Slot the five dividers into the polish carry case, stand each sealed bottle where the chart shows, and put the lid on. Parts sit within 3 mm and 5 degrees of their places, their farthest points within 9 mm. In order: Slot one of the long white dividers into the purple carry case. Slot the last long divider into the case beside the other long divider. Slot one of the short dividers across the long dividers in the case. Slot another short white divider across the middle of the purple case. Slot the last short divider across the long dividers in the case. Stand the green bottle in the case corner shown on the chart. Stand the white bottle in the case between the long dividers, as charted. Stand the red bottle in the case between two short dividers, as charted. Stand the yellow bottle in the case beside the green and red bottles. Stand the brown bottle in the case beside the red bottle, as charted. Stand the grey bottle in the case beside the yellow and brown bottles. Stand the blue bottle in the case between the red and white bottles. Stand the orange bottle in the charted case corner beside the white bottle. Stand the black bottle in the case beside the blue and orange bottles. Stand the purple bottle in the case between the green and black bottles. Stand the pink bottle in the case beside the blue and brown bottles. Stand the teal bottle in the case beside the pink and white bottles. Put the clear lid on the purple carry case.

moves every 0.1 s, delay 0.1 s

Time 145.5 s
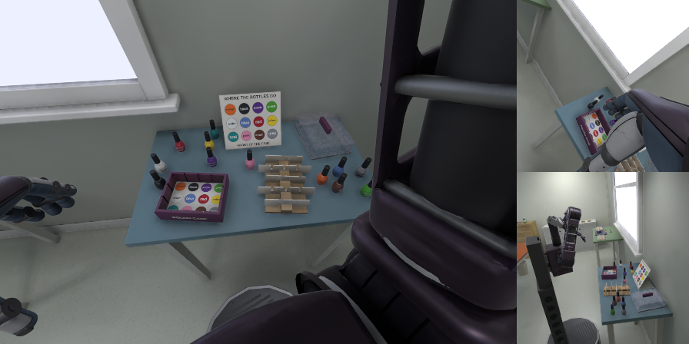C553 R449545261500600500454500589081t513490603i518589604m503590605r489590602l476588586e513479276

hold
R499499500
R499494500e500494500
R500489500e500488500
R500483499e500482500
R500479499e500480500
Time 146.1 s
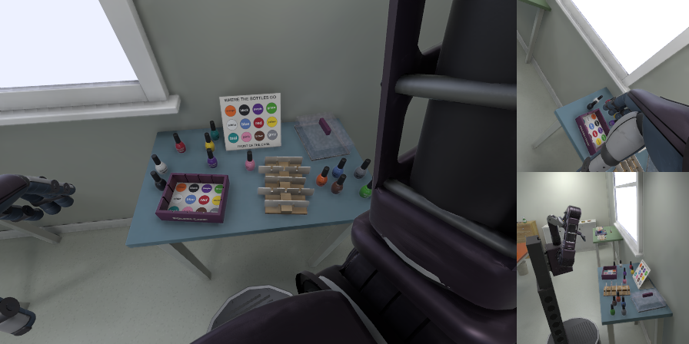C553 R449545261500600500454500589081t513490603i518589604m503590605r489590602l476588586e513479276

R499473500e501478500
R499474500e501478500
R499476500e501478500
R499478500e500478500
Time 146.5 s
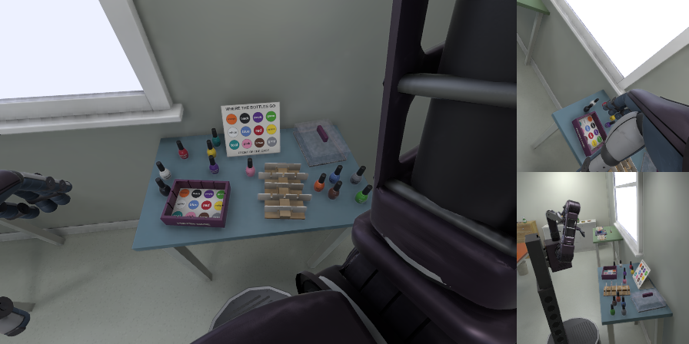C553 R449544261500600500454500589081t513490603i518589604m503590605r489590602l476588586e514477276

R499478500e500478500
R500479500e500478500
R500479500e500478500
R499478500e500478500
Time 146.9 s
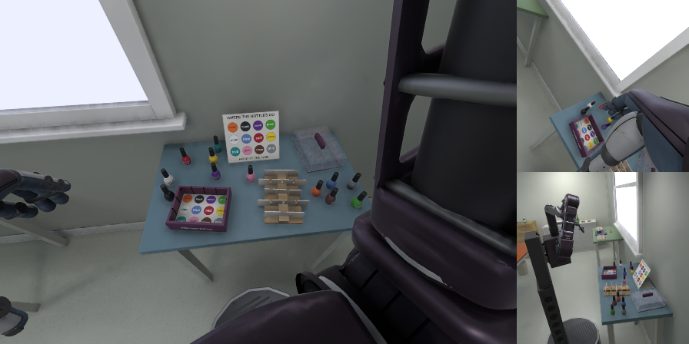C553 R449543261500600500454500589081t513490603i518589604m503590605r489590602l476588586e514478276

R499478499e500478500
R499480499e499478500
R500478500e500478500
R500478500e500478500
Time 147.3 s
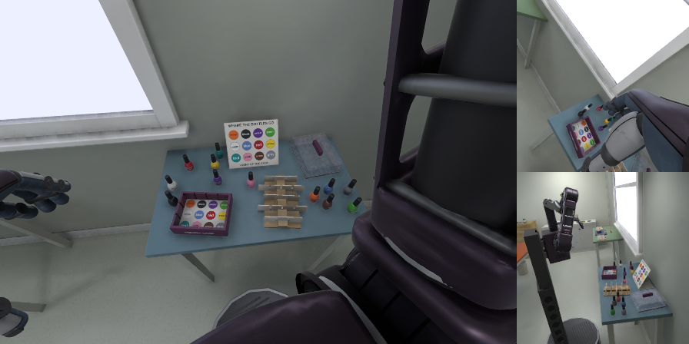C553 R449543261500600500454500589081t513490603i518589604m503590605r489590602l476588586e514477276

R499479500e500478500
R499479500e499478500
R499478500e500478500
R499478499e500478500
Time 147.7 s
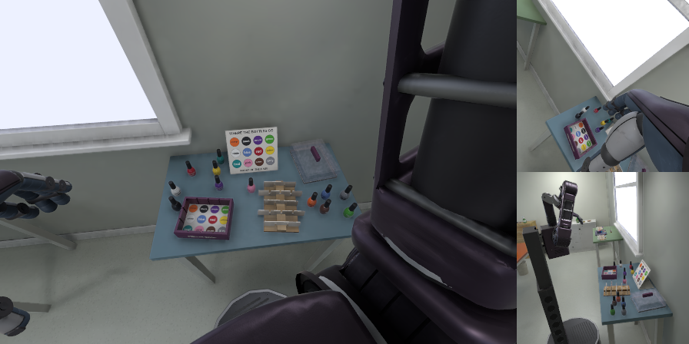C553 R449544261500600500454500589081t513490603i518589604m503590605r489590602l476588586e514478276

R500479499e500478500
R500482500e499478500
R499488500e498482499
R499494500e498490499
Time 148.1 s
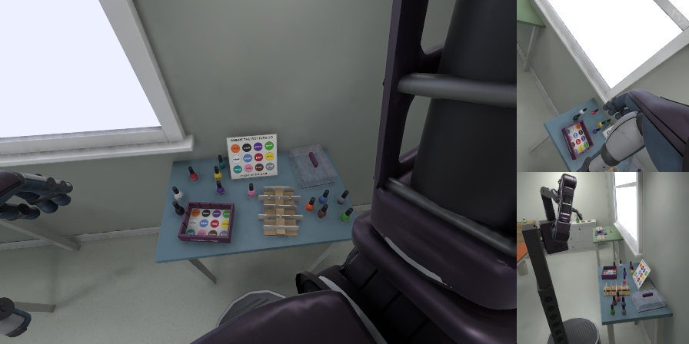C553 R449544261500600500454500589081t513490603i518589604m503590605r489590602l476588586e514478276

hold
hold
hold
Re497502505
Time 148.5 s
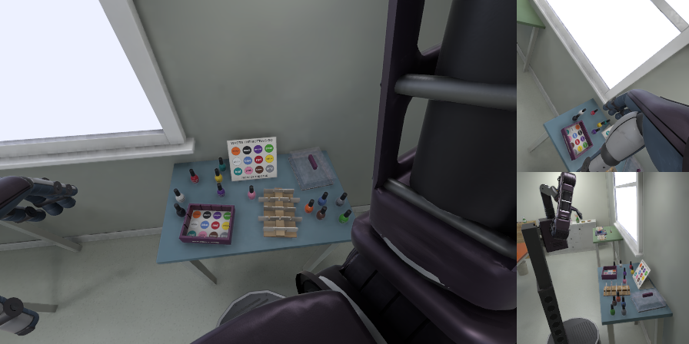C553 R449545261500600500454500589081t513490603i518589604m503590605r489590602l476588586e513479276

Re493506513
Re490509518
hold
hold
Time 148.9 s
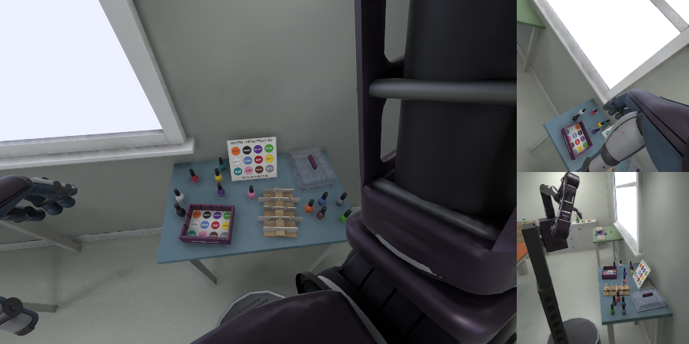C553 R449545261500600500454500589081t513490603i518589604m503590605r489590602l476588586e511481280

hold
hold
B501504500
B504514500
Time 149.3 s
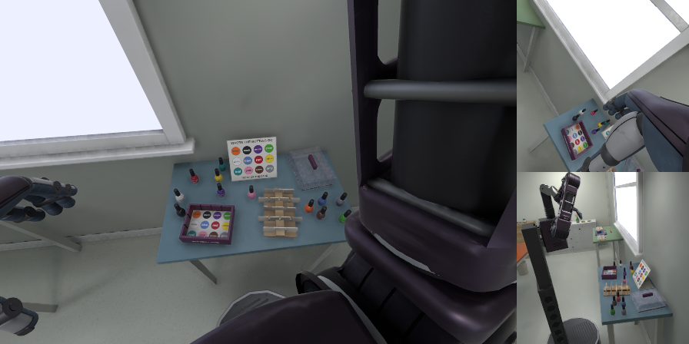C553 R449545261500600500454500589081t513490603i518589604m503590605r489590602l476588586e510481281

B507528500
B510541500
B513551500
B515558500
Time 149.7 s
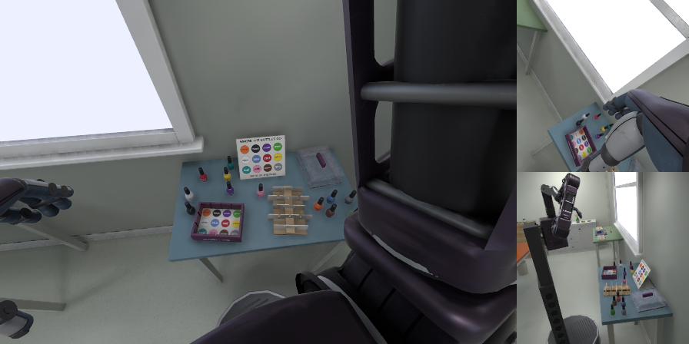C553 R448545260500600500454500589081t513490603i518589604m503590605r489590602l476588586e511481281

B515560500
B514558500
B513552500
B511543500
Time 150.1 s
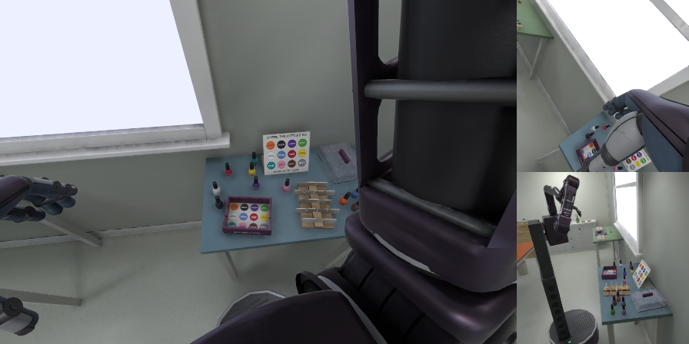C553 R449545261500600500454500589081t513490603i518589604m503590605r489590602l476588586e514481282

B508532501
B505518500
hold
hold
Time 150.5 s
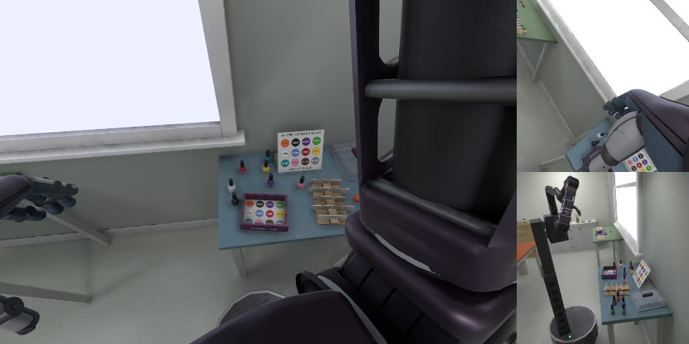C553 R450546261500600500454500589081t513490603i518589604m503590605r489590602l476588586e513481282

hold
hold
hold
hold
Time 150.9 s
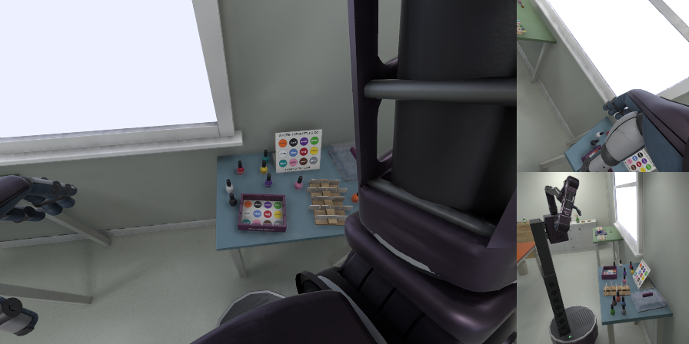C553 R449545261500600500454500589081t513490603i518589604m503590605r489590602l476588586e510481281

hold
hold
hold
hold
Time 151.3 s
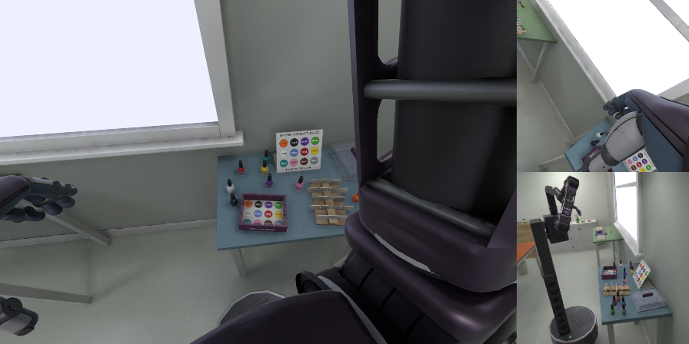C553 R449545261500600500454500589081t513490603i518589604m503590605r489590602l476588586e510481281

hold
Rr500499500
Ri501500500r500485501l500495502
Ri502500500m501500500r500459492l503472506
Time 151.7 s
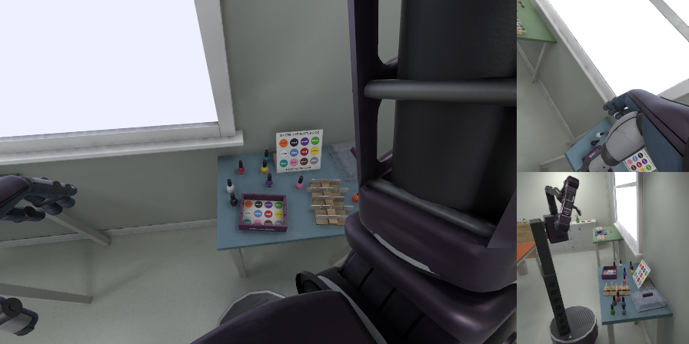C553 R449545261500600500454500589081t513490603i518589604m503590605r489589602l476588586e511481281

Rm502500500r502447467l506450491
Rr502463457l506452467
Rr502485464l502473462
Rl501495474
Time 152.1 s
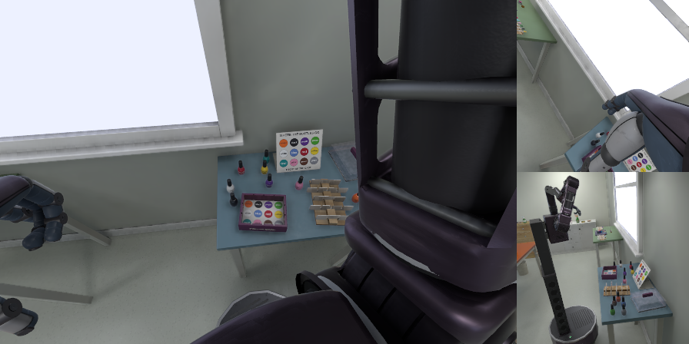C553 R449545261500600500454500589081t513490603i520589604m505590605r491535573l481538578e510481281

Rl500501492
Rr500500497l501501496
hold
R499500499499498500500
R499500498497496500500l500500499
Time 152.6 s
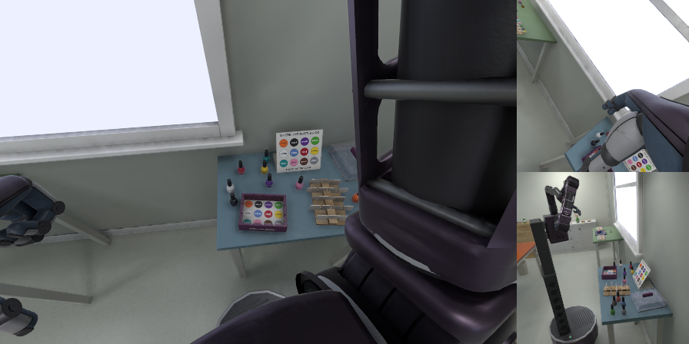C553 R449545261500600500453500589081t513489603i520589604m505590605r492534555l482533551e510481281

R498500498495494500500e500506515
R498499498494492499500
R498499499492490500500e500513525
R497498499491489501500e501516530
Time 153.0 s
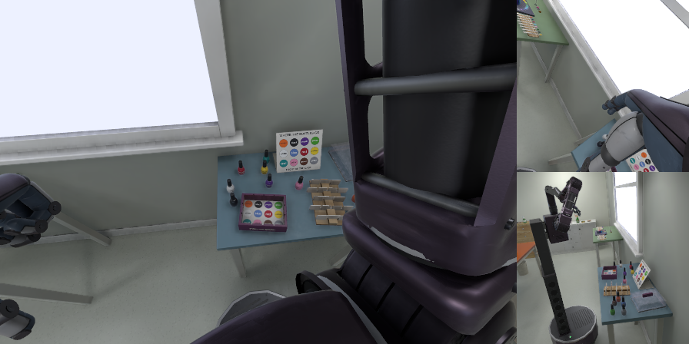C553 R448545260501600493445506583081t513489603i520589604m505590605r492534555l482533550e511483286

R497497500490488501500e501520534
R497496501488486502500
R497495504488485504500e505529539
R498494507487485506500e506535541
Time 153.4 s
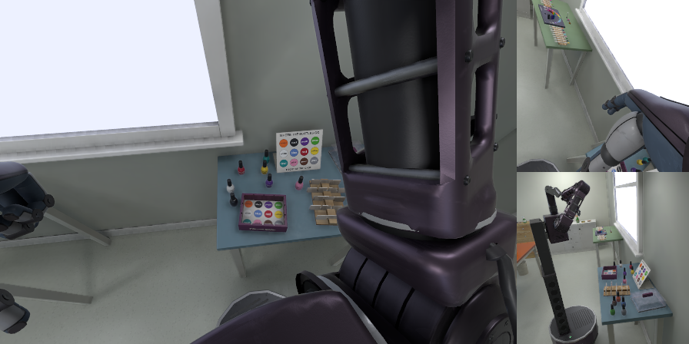C553 R448544259501598480433516572081t513489603i520589604m505590605r492534555l482533550e511491299

R498495511487485507500e507540541
R498495515487485509500e510545540
R498496519487486510500e513550538
R499498524488488512500e516554534
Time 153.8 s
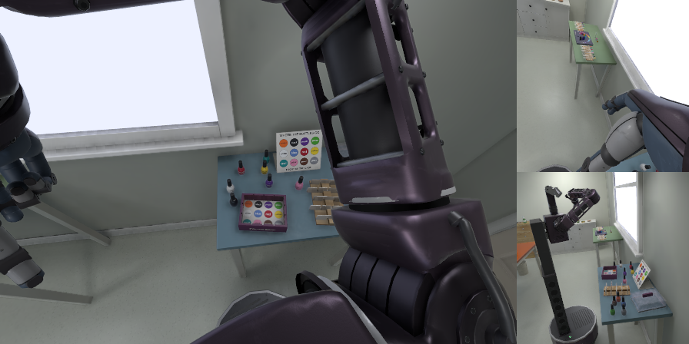C553 R447541263498593462417520553081t513489603i520589604m505590605r492534555l482533550e514507316

R500501529489491513500e519559531
R502505534490493515500e523563526
R504509539492495515500e527564520
R506515543494498514500e531563513
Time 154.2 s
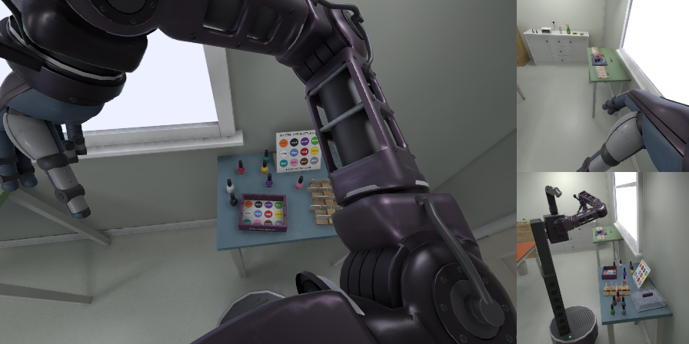C553 R447542277486583445407508536081t513489603i520589604m505590605r492534555l482533550e522530328

R509521545496501514500
R513528546498503513500e538563499
R517533546500505511500e537562492
R520540546502507508500e540555486
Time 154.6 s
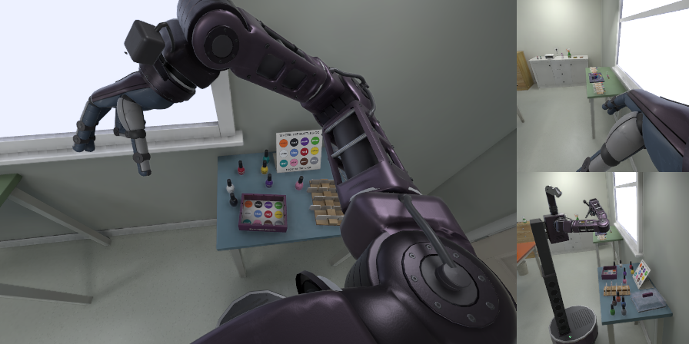C553 R450549294471576442407494537081t513489603i520589604m505590605r492534555l482533550e536556331

R524544543505508505500e543545481
R529547539507508503500e544540476
R533548534508508500500e544533473
R536550530510508497500e543526471
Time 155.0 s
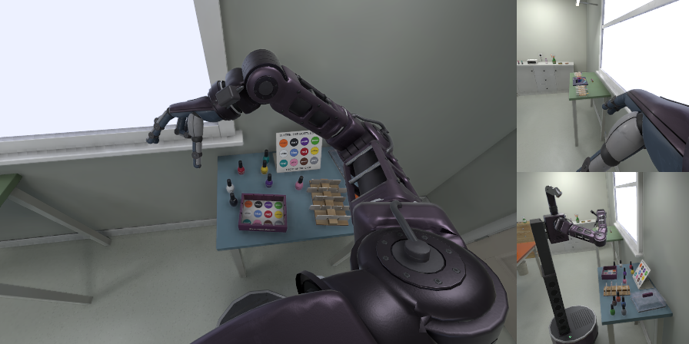C553 R460566313459576449413483546081t513489603i520589604m505590605r492534555l482533550e553576324

R538549525511507494500e542518470
R540547521512506492500e540511470
R541544517512504491500e538504471
R541541512512502489500e534499473
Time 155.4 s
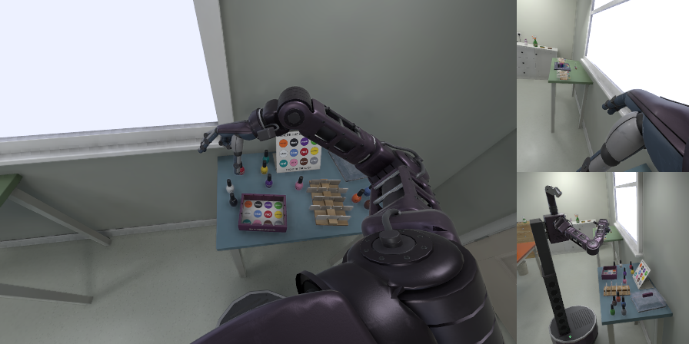C553 R478589326460586468417481552081t513489603i520589604m505590605r492534555l482533550e570585312

R539537509512501488500e530495476
R537533507511499487500e528492478
R535528504510498488500e523489481
R532524503510497488500e520488484
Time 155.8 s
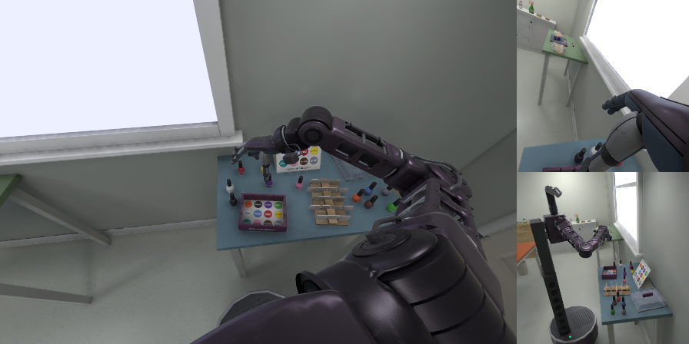C553 R494604331475595483414486549081t513489603i520589604m505590605r492534555l482533550e583583302

R528521501509496488500e517488487
R524517500508496489500e514487490
R521513500506496491500e510488492
R517510500505496492500e509489494
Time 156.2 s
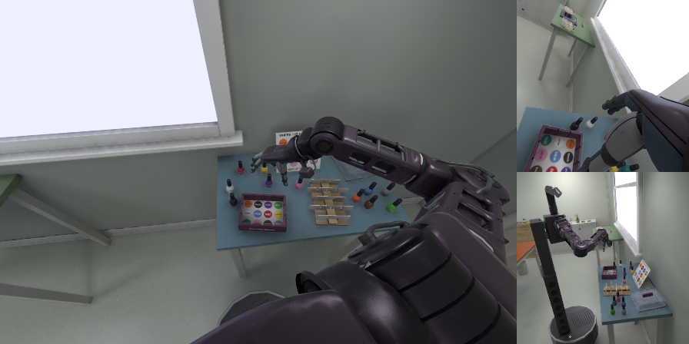C553 R507613332490599494410494543081t513489603i520589604m505590605r492534555l482533550e590578296

R513508500504496493500e508491495
R509506499503497495500e506493496
R506504499502498497500e504495497
hold
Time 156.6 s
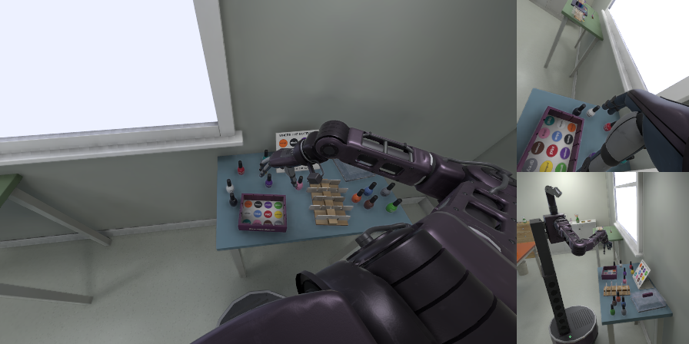C553 R512616332499600499408499539081t513489603i520589604m505590605r492534555l482533550e593575294

hold
hold
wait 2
R498500499
hold
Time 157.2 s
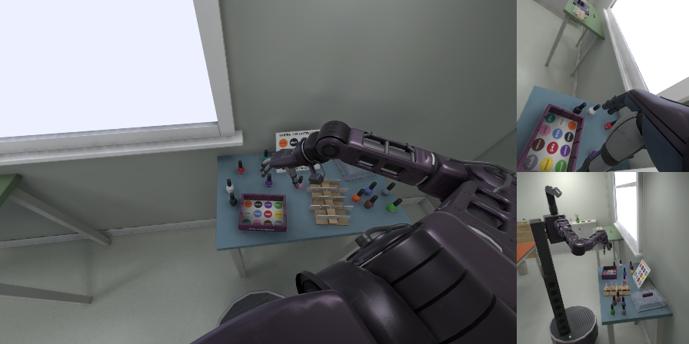C553 R513616332499600500408500538081t513489603i520589604m505590605r492534555l482533550e594574294

hold
hold
R503504502500501499500t500509501i500488501m500491500
R509508504501503499500t500512501i500485501m500488500
R516514507501508500500t500513501i500487500m500488500
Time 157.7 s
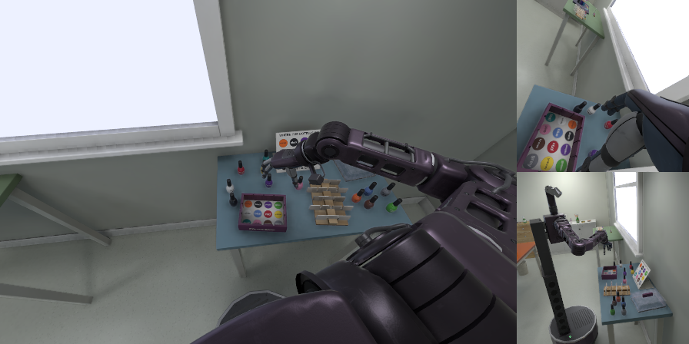C553 R514617332500600500408500539076t513494604i520582606m505585605r492534555l482533550e594574294

R521518509501513501500t500512500i500489500m500488500
R524521511501516501500t500512500i500488500m500488500e509503481
R526523512501518500500t500512500i500488500m500488500e506516477
R527524512502519500500t500512500i500488500m500488500e504521475
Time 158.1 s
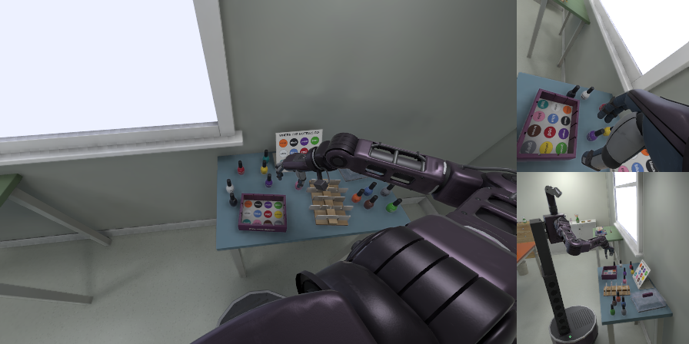C553 R523625337499600501417498555045t513509605i520566605m505569605r492534555l482533550e597572288

R528524512502519500500t500510500i500489500m500488500e502522475
R527524512502519500500t500510500i500495500m500489500
R527524512501520500500t500503500i500496500m500494500
R527524512501519500500t500504500m500497500
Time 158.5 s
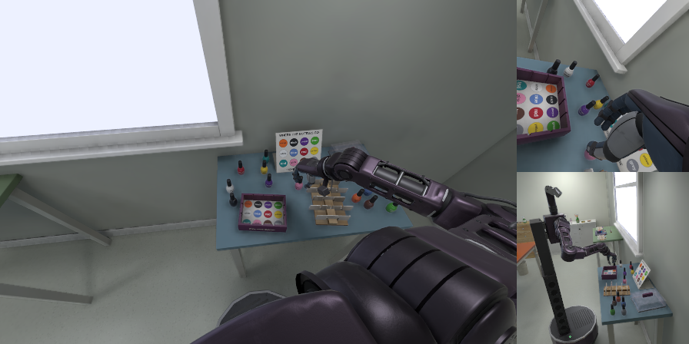C553 R533634341499600503432497573023t513520605i520555606m505557606r492534555l482533550e598581279

R527524512501519500500t500503499i500497499m500498499
R526524512502519500500t501510497i499494498m500495498r500500499l500500499
R527524513502519500500t500503499i500498499m500498499r500500501l501500500
R527523513502519500500t500507498i500497499m500497499r500500499l500500499
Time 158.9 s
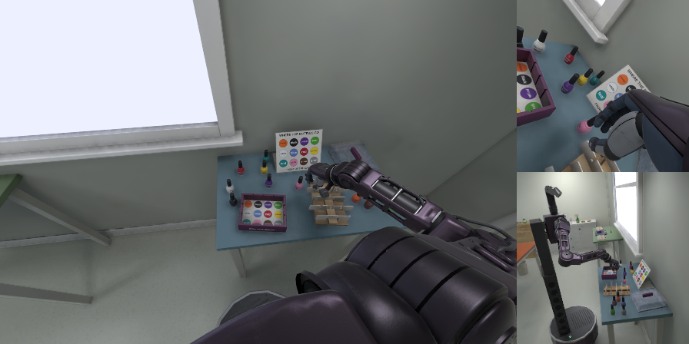C553 R546645347499600505458495591010t513528603i519550604m505551604r492534555l482533550e595591271

R526523513502519500500t501510497i500496499m500496498r500500497l500500498
R526524512501519500500t501509497r500500497l501500498
R526523512501519500500t499493503i500505502m500504502r500500502l500500501
R525522512501518500500r500500502
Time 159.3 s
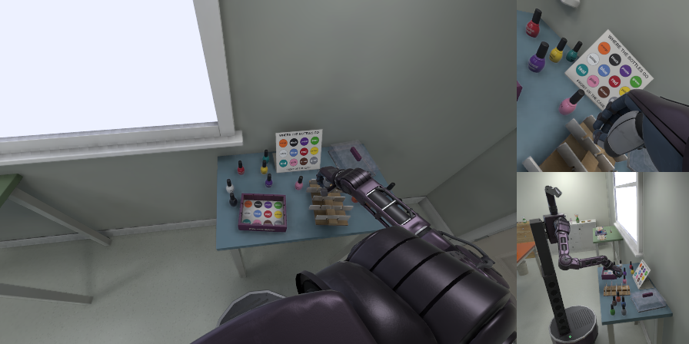C553 R558655353500600507484493598000t514536601i519547603m505547602r492534553l482533548e590600267

R522520511502515500500
R517515508501509500500r500500501
R512510506501504500500t500499500
R506505503
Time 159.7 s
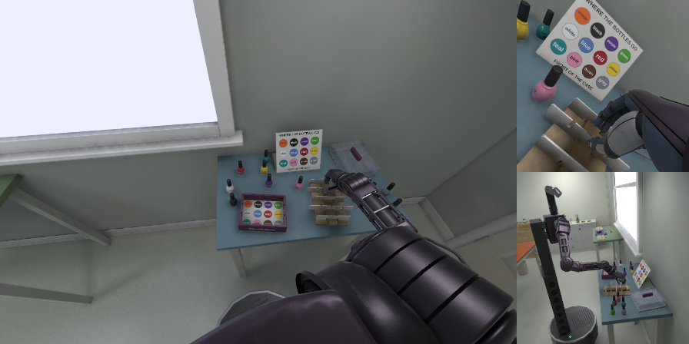C553 R566662357500600508501492600015t512526605i519553606m505553605r492533555l482533550e584606266

hold
hold
hold
R499506501
R498512501
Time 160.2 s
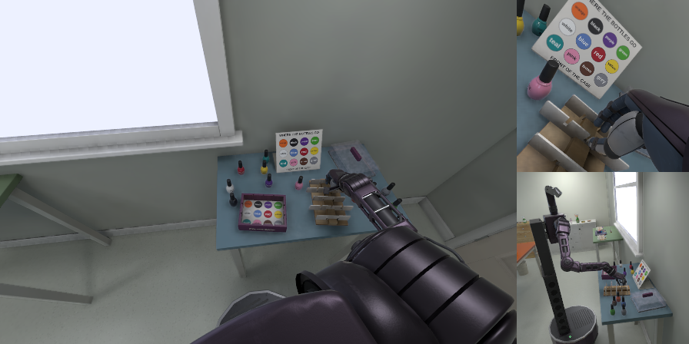C553 R568664357500600509502491600015t512526605i519553606m505553605r492533556l482533550e584607267

R498515501
R499514500
R499508500
hold
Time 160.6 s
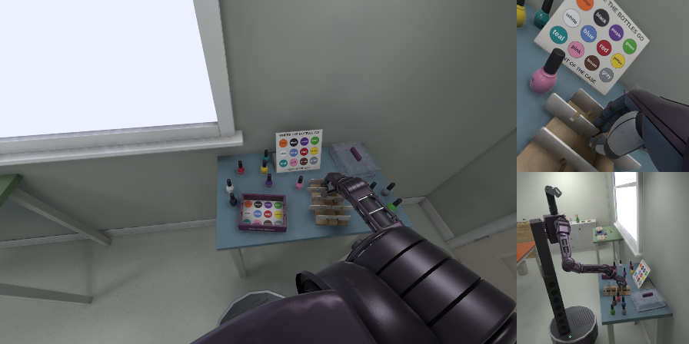C553 R568670358500600509502491600015t512526605i519553606m505553605r492533556l482533550e581609268

hold
Rt500506500i500494500m500495500
hold
Rt500506500i500493500m500494500
Rt500506500i500493500m500494500
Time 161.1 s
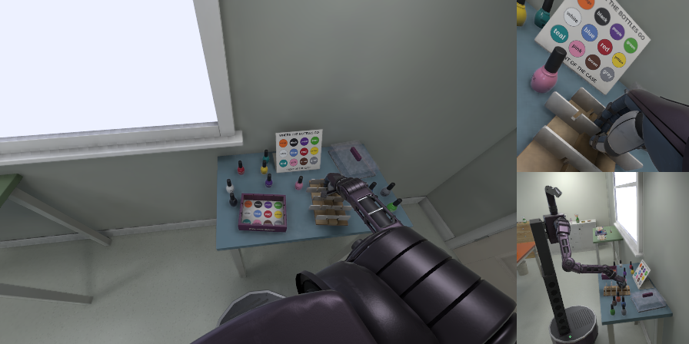C553 R568670358500600509502491600008t512529605i520549606m505550606r492533556l482533550e581609268

Rt500506500i500494500m500494500
R499495500t500503499i500497499m500498499
R499491500t501510495i499495497m500497497r500501499l500500499
R499487500t502518492i498494497m499494496r500500497l501500498
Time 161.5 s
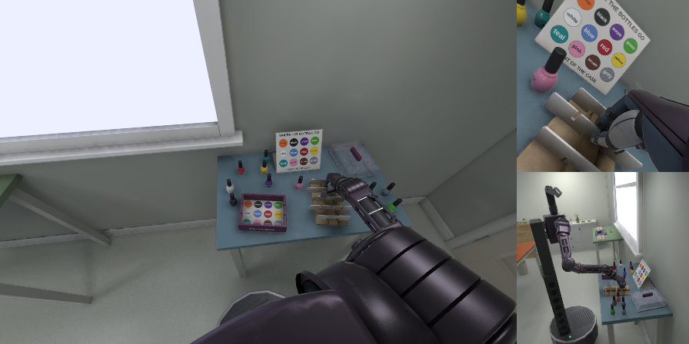C553 R568670358500600509502491600000t512532606i520545606m505545606r492533556l482533550e581609268

R499483499t503520491i498493496m499493496
R498476499t503521492i498492497m499492497l501501498
R495471497r500500498l501500498
R485468490t504520492r500500498l500500498
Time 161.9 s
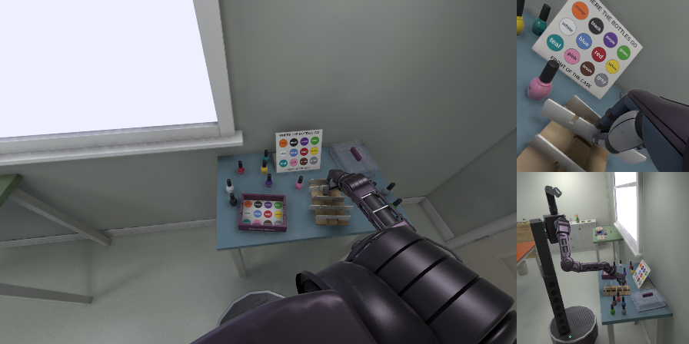C553 R567664358501600509502491600000t511533604i519542606m505545605r492533553l483533548e584606267

R474470483499500501500
R462478478m500492496r500500498l500500498
R454487478500501501500
R448493481r500500498l500501498
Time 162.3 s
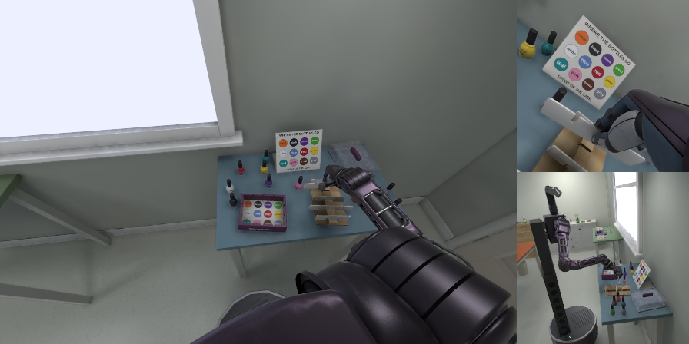C553 R558651352500600508502492600000t511533605i519542606m505544605r492533551l482533546e584607263

R446496485
R445498488500500501500
R444498491i499493497r500501499l500501499
R444498492500500501500e465519510
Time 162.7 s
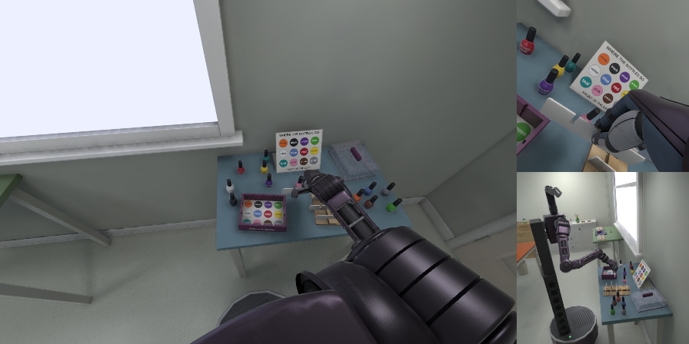C553 R537649345499600509504491600000t511533605i519542606m505544605r492533549l482534544e573616261

R444498492e464517510
R447502492499501501500e462515507
R452506492t504520492r499501499e463512503
R461512492500500501500e471509498
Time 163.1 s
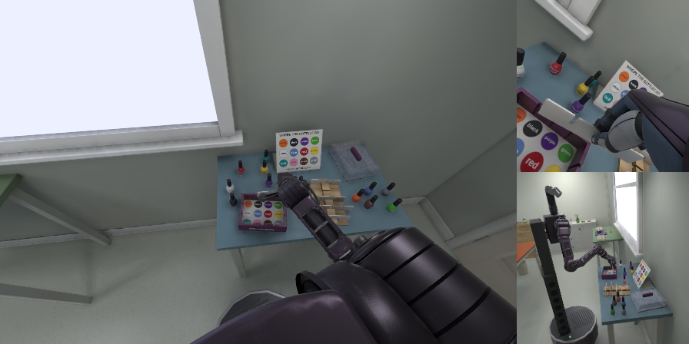C553 R515648341498600509504491600000t512533605i520542605m505544605r492534548l482535543e558623265

R472516493
R485517496
R494515497
R499509499
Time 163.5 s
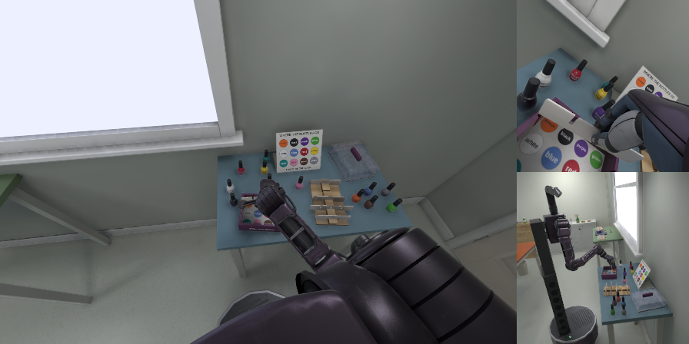C553 R503654339497600509505492600000t512533605i520542605m505544605r491535547l482535543e549626263

R499503499
hold
Rt505520492r500501499
hold
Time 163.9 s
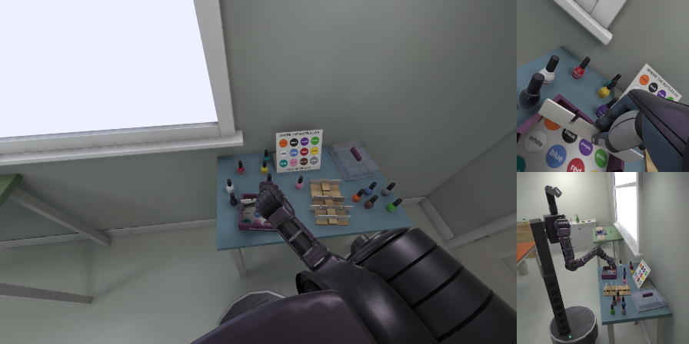C553 R502657339497600509505491600000t512533605i520542605m505544605r491535547l482535543e549626262

hold
R500500500
hold
R500500500
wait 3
R500501500500504501500
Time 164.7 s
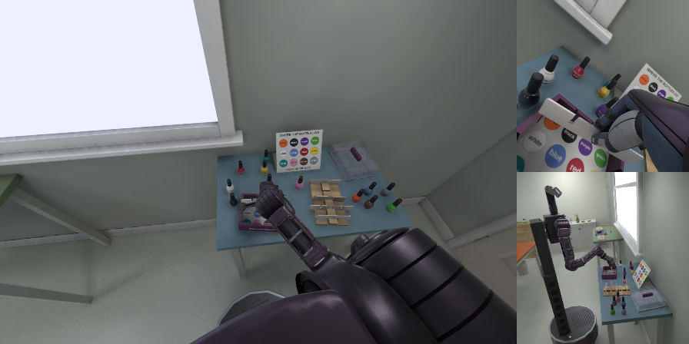C553 R502657339497600509505492600000t512533605i520542605m505544605r491536547l482535543e549626262

R500503500499508502500t506521491i497493496
R500504500499509502500
R500504500499509502500
hold
